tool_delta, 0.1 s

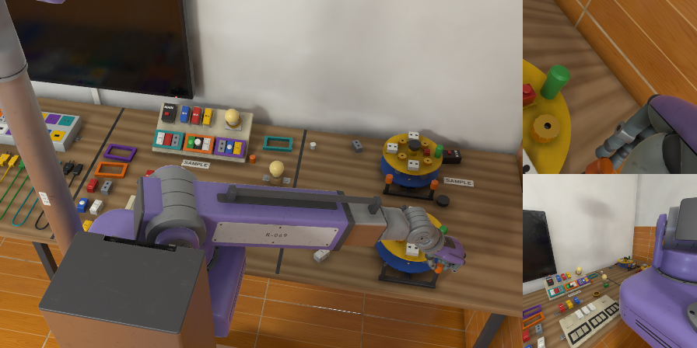R 449 1210 845, 0 100 1, 99 0 16, 13, tips 15 33 122, 23 61 123, 6 60 123, -7 29 64, -17 31 56. Base. Camera 1312, 0 72 69, 100 0 0

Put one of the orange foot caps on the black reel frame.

R500500503498499500487t501507498i499497500m500496499r500500499l501500501 B500500500
